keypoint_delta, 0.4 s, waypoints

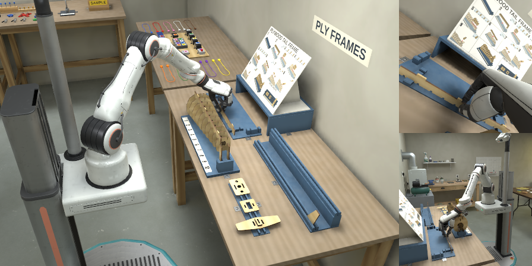R 109 1014 1711, 12 99 2, 98 -12 18, 0, tips 21 55 177, 23 77 178, 9 62 105, -14 57 93, -30 55 84. Base. Camera 1051, 0 56 83, 100 0 0

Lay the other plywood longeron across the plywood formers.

R500467498t502517494i503486494m500499491r500500493l501501495 B500500500
